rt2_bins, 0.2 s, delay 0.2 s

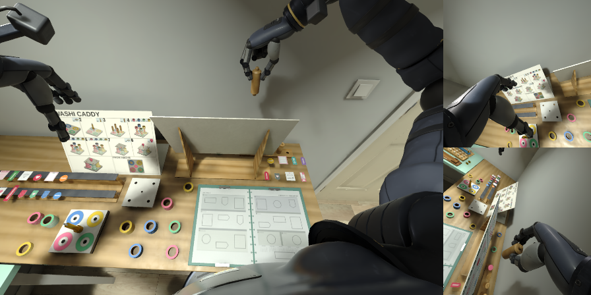R 513 -274 473, 0 0 -100, 61 80 0, 17, tips 15 32 123, 23 64 125, 6 64 125, -10 43 56, -22 42 51. L 474 172 496, 0 0 -100, -100 0 0, 96, tips 15 12 123, 21 -106 124, 4 -106 125, -13 -107 122, -28 -104 102. Base. Head -20 52. Camera 121 -26 728, 58 -21 -79, -34 -94 0

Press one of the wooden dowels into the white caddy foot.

0 128 128 128 128 128 128 250 128 128 128 128 128 128 128 128 128 128 128 128 128 128 128 128 128 128 128 128 128 0 128 128 128 128 128 128 128 128 128 128 128 128 128 128 128 128 128 132 128 128
